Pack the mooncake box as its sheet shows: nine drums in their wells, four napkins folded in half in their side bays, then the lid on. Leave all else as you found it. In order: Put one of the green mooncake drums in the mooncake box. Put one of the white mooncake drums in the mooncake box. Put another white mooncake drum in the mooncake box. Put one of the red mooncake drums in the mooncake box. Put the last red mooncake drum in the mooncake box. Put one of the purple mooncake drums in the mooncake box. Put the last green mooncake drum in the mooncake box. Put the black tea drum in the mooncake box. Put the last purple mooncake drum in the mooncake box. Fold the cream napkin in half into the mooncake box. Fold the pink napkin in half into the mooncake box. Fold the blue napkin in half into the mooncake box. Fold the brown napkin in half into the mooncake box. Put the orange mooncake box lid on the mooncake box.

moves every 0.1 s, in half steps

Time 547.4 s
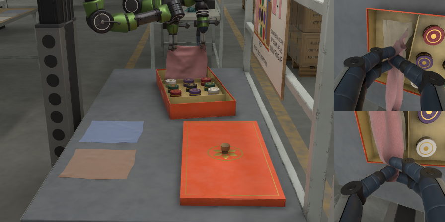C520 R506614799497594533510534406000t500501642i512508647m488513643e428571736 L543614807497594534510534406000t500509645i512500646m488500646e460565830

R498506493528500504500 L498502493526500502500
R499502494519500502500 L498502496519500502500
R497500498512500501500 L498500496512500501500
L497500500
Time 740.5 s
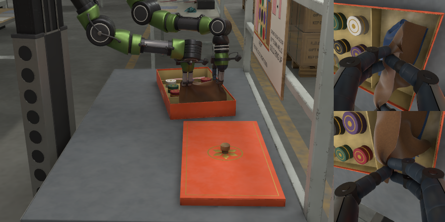C520 R519633707495590544509544411000t500495642i512506644m488507644e439569663 L553633708496590543510544411000t500502644i512494647m488488643e477563741

R493504525 L494512518
R494506524 L494512518
R494508524 L494512518
R496508522 L495512516
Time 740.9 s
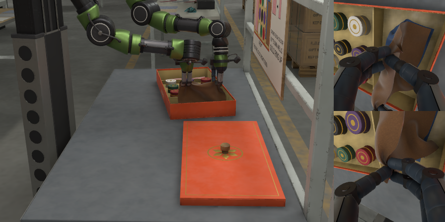C520 R518634711495590544509544411000t500495642i512506644m488507644e438569665 L552635711495590544510544411000t500502644i512494647m488488643e477564742

R494512521 L494514518
R495514519 L495514519
R494516518 L494516521
R495514516 L495514519
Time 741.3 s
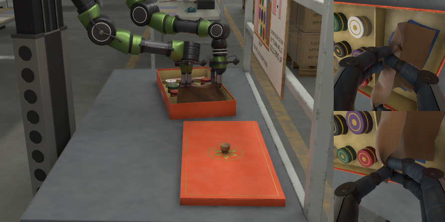C520 R518636714495590544509544411000t500495642i512506644m488507644e439569666 L552637714495590544510544411000t500502644i512494647m488488643e476565743

R493514515 L495514516
R496510512 L496510512
R497508510 L495508509
L497504508
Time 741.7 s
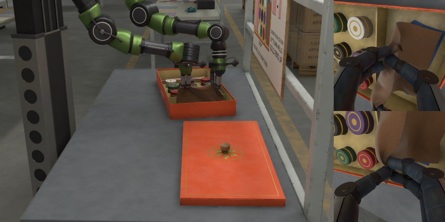C520 R517638716495590544509544411000t500495642i512506644m488507644e440568667 L552640717495590544510544411000t500502644i512494647m488488643e475566744

hold
R497500500
hold
hold
R497500500 L497500500
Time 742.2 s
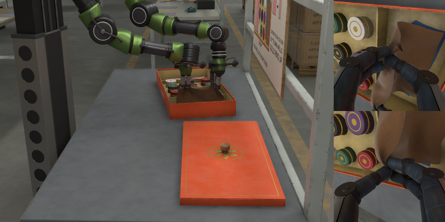C520 R517639717495590544509544411000t500495642i512506644m488507644e440568667 L552640717495590544510544411000t500502644i512494647m488488643e475566745

R496502502 L498502503
R496506505 L498504506
R497510508 L497508510498500499500
R497514510 L496512512
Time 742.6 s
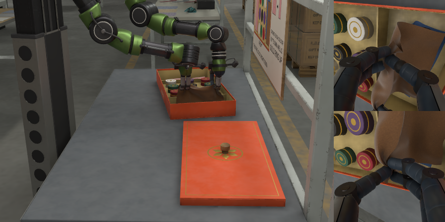C520 R517640717495590544509544411000t500495642i512506644m488507644e440568667 L552641718495590544510544411000t500502644i512494647m488488643e475566745

R497516510498500499500 L496514515
R496518512 L496516515497500500500
R496520512 L497516518
R496520512 L496516515
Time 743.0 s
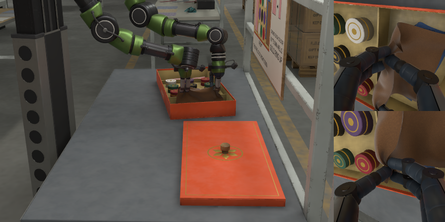C520 R517643719496590543510543410000t500495642i512506644m488507644e441567668 L551644721495590543510543410000t500502644i512494647m488488643e475567746

R497520510497500500500 L496516515498502499500
R497520508 L496518512
R496520505 L498518509498500499500
R496520502498500499500 L498518506498500499500
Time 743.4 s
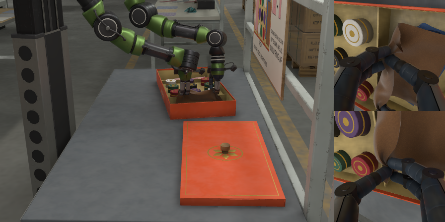C520 R517647721495591542509542410000t500495642i512506644m488507644e444566669 L551647723496591542509542410000t500502644i512494647m488488643e474567747

R497520500498500499500 L499518502
R498520499 L497520500497500500500
R498520496497500500500 L498518499496500499500
R498518493496500499500 L498518496496500499500
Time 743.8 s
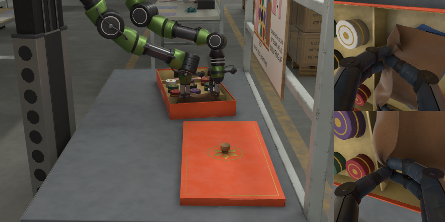C520 R517651720495591541510541409000t500495642i512506644m488507644e446564670 L551651723495591540509541409000t500502644i512494647m488488643e475567747

R499518492494500498500 L498518493494500498500
R497518490493500500500 L497518490494500498500
R497516488493500500500 L497516488493500500500
R498514486493500500500 L498516486493500500500
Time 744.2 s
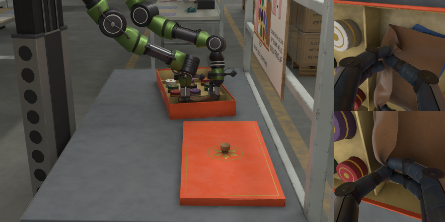C520 R517654719496592538510538408000t500495642i512506644m488507644e448563670 L551654721496593537510537408000t500502644i512494647m488488643e476566747

R499514484491500498500 L498514486491500498500
R499514484491500498500 L501512486491500498500
R498512486491500498500 L500512487490500497500
R498510486488500499500 L498510486488500499500
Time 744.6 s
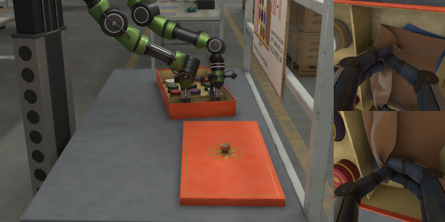C520 R517656716496594533510534406000t500495642i512506644m488507644e449562670 L552656719497594533510533406000t500502644i512494647m488488643e477566747

R498508486488500499500 L498508486488500499500
R498506486488500499500m500488494 L498506486488500499500
R498506486488500499500 L500506487488500499500
R499504489488500499500 L500506487488500499500
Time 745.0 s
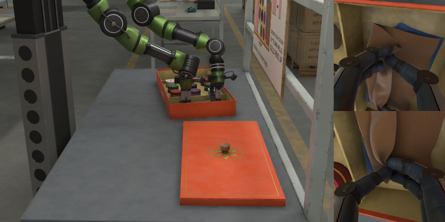C520 R517658714497596527510527404000t500495642i512506644m488507644e449562670 L552658716497596526510527404000t500502644i512494647m488488643e477566748

R499504489490500497500 L499504489491500498500
R499502492493500500500 L499502492493500500500
R498500493496500499500
L498500496496500499500
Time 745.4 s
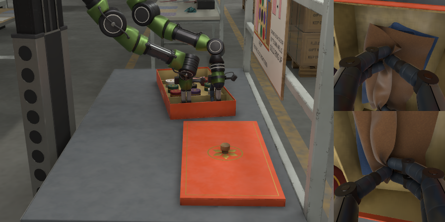C520 R518659713497597523510523403000t500495642i512506644m488507644e448562670 L552659715497597523510523403000t500502644i512494647m488488643e477566748

R497498498498500499500 L498498499498500499500
hold
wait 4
R497498500
hold
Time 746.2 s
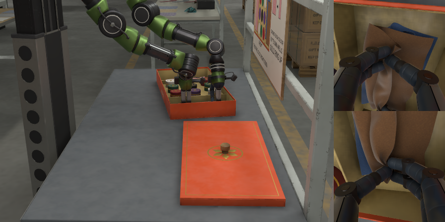C520 R518659713498597523510523403000t500495642i512506644m488507644e448563670 L552659715498597522510522403000t500502644i512494647m488488643e477566748

hold
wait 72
R498498499497500500500 L497498498497500500500
R498498499496500499500 L497500498496500499500
R498498499493500500500t500515492i500488495m500489495 L498500499493500500500t500479487i500522489
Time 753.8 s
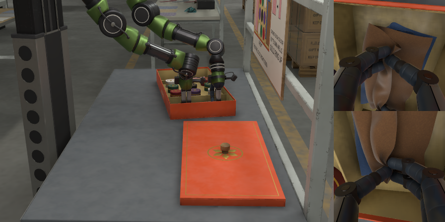C520 R518659713498598521510521403000t500495642i512506644m488507644e448563671 L552659715498598521510521403000t500502644i512494647m488488643e477566748

Rt500513494i500490496m500490496 L497500500491500498500t500485492i500517492m500506499
R497498498496500499500t500511494m500491496 L500498500t500500498i500504497m500503502
Rt500507497i500494498m500494498 Lt500510501i500495499m500500503
Rt500497501i500502501m500502501 Lt500511501i500494499
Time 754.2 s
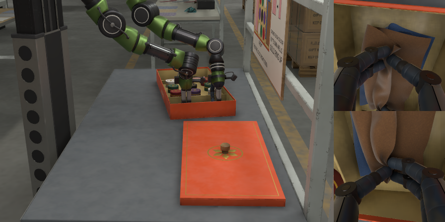C520 R518659712498598519510519402000t500495642i512507645m488508644e447563671 L552659715498598517510517402000t500506644i512492646m488488646e476566749

R496498499497500500500t500490503i500507502m500507502 L497498500498500499500t500515502i500490500m500497502
Rt500488503i500509502m500508502 Lt500509501i500493500
Rt500488503i500510502m500509502 L497498500497500500500t500506500i500494500m500495500
R496496499498500499500i500506501 L497496500t500503500i500496500m500495500
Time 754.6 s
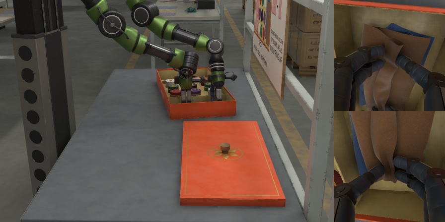C520 R518659712498598518510518402015t500483645i512515647m488516646e447563671 L552659715498599516510516402016t500518645i512484646m488485647e476567749

R496494499t500495500i500505500m500505500 L500494500497500500500t500503500i500496500m500495499
R494492501498500499500t500496500i500504500m500504500 L500492500t500504500i500496500m500495500
R494488501496500499500i500504500 L499486502496500499500
R494482501493500500500t500496500i500504500m500504500 L497482500494500498500t500504500i500496500m500496500
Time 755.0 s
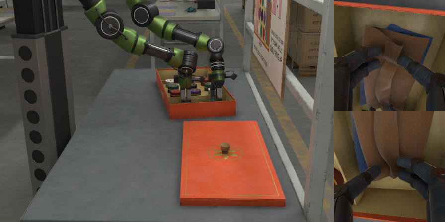C520 R517658712498599516510516402024t500479645i512520647m488520646e445564671 L553658715498599515510515402025t500522645i512480646m488480647e476567750

R494478501493500500500 L498478503494500498500
R493476502493500500500i500502500 L498476503493500500500
R493474502493500500500 L498474503493500500500
R495472504494500498500i500501500 L496472505
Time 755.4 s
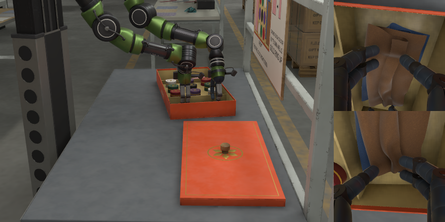C520 R517654713498599512511512401029t500476645i512522647m488522646e442567672 L553654715499599511510511401029t500524645i512478646m488477646e473568752

R495470504494500498500 L495470506496500499500
R495468504494500498500 L497468508496500499500
R496468505493500500500 L494468508
R495470506 L494470508496500499500
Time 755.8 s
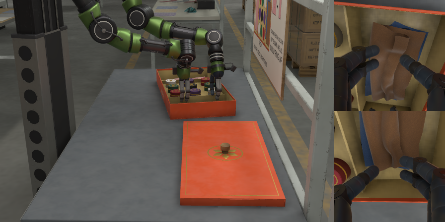C520 R516649713499600509511509401029t500476645i512523647m488523646e438568672 L552649716499600508510508401029t500524645i512477646m488477646e471570753

R496476505 L495474506
R496482502497500500500 L496482505
hold
L497494500
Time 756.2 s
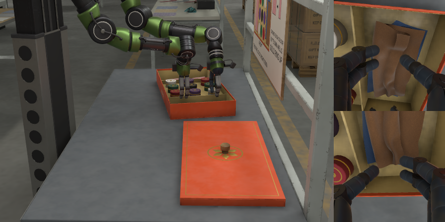C520 R516647714499600507511507401029t500476645i512523647m488523646e437569672 L552647717500600507510507401029t500524645i512477646m488477646e469571754

R497496500
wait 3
R497500500t500501500i500499500 L497500500t500499500
R499502502503500500500t500503500i500497500m500497500 L497502500503500500500t500497500i500503500m500503500
R496508505507500500500t500505499i500496499m500496499 L496506505507498500500t500495499i500504499m500504499
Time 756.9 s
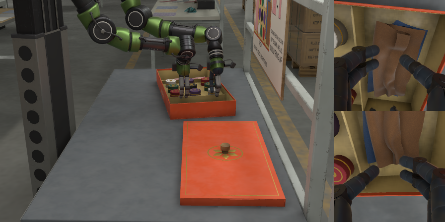C520 R516647714499600507511507401028t500477645i512522647m488522646e437569672 L552647717499600507510507401028t500523645i512478646m488478646e469571754

R495510506512500501500t500503500i500497500m500497500 L495510506512498501500t500497500i500503500m500503500
R494514508514500501500t500504499i500497499m500498499 L494514508513500503500t500496499i500502499m500503499
R494516511516500499500t500510497i500492498m500493498 L494516508514500501500t500490497i500507498m500507498
R494516511516500499500t500504500i500496500m500496500 L494516508514500501500t500496501i500504501m500504501
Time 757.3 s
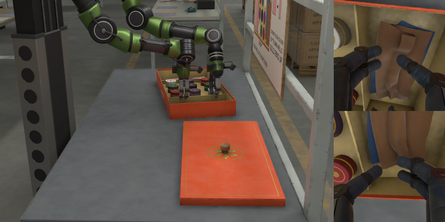C520 R516649716498599514510514402018t500483644i512518646m488518645e438568672 L552649719498599514511514402019t500517644i512482645m488482645e470570753

R494518511514500501500t500502501i500497501m500498501 L494516508514500501500t500498501
R493518510514500501500t500500502i500498501m500499501 L494516508514500501500t500500502i500502502m500502502
R494520508512500501500t500500501i500499500m500500501 L495518506512500501500t500497499i500502499m500502499
R494522505510500500500t500507498i500495498m500495499 L495520504509500502500t500491496i500507497m500507497
